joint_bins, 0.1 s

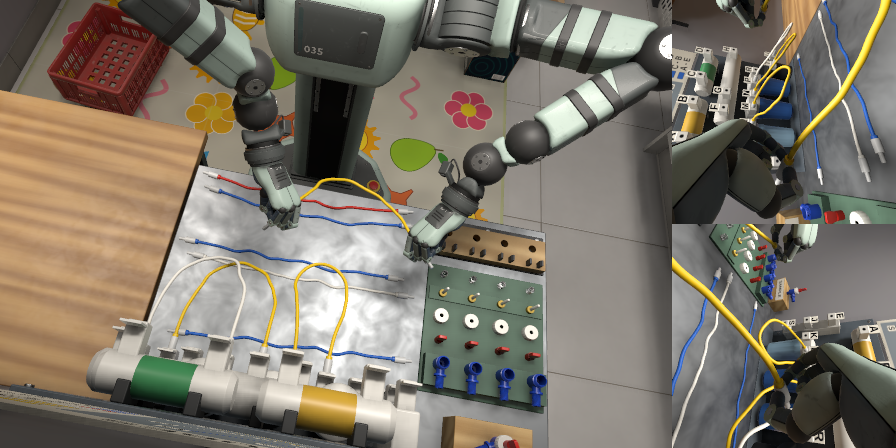R joints 134 13 48 141 40 44 -36, 433 -47 181, 43 -18 -88, 59 79 13, 3, tips 14 28 90, 15 48 91, 6 38 53, -9 36 47. L joints 148 70 11 143 14 30 -109, 435 227 151, 44 17 -88, -59 79 -14, 2, tips 14 -29 90, 15 -48 92, 6 -38 53, -8 -36 47. Torso joints 725. Base. Camera 755 37 956, -41 3 -91, -16 98 10

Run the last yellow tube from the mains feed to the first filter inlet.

125 128 133 117 116 118 107 1 128 129 127 128 127 127 128 128 128 128 128 128 126 127 131 117 123 107 118 0 128 128 128 128 128 128 128 128 128 128 128 128 128 128 128 128
